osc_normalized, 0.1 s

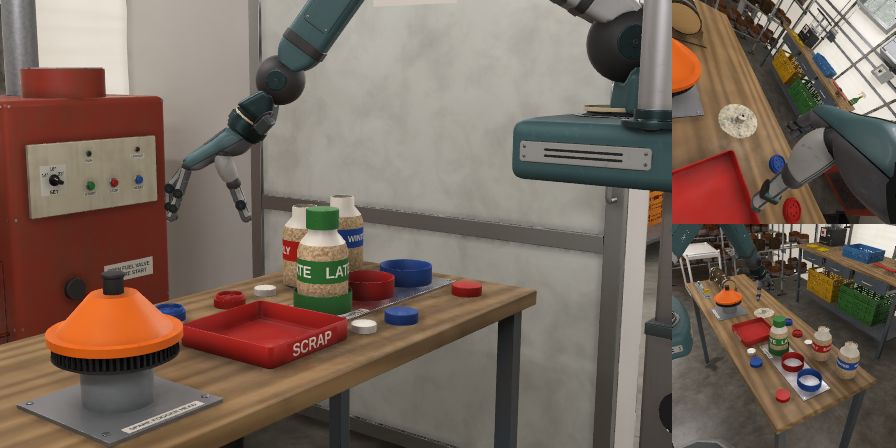R 568 361 201, 0 0 -100, 83 56 0, 96, tips 15 -12 123, 21 106 124, 4 106 125. Camera -489 1267 430, 65 -74 -17, -75 -66 0

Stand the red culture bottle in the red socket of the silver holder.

[0.016, -0.031, 0.001, -0.001, 0.001, -0.014, -1.00, 0.000, 0.019, 0.003, 0.000, -0.019, 0.003, 0.000, -0.022, 0.000]
